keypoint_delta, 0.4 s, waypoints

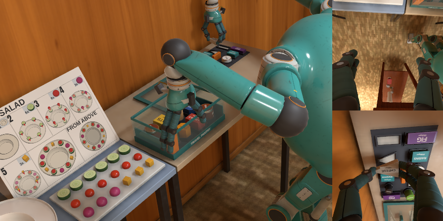R 120 886 1907, 0 100 0, 73 -1 -68, 45, tips 0 -33 145, 12 29 147, -12 30 146. L -31 706 960, 1 100 0, 68 0 74, 126, tips 0 75 145, 12 -74 147, -12 -74 147. Base. Camera 960, -6 55 83, 99 12 0

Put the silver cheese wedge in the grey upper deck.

R501510501511500490488500510t500514497i500488497m500489498 L500500500 B500500500
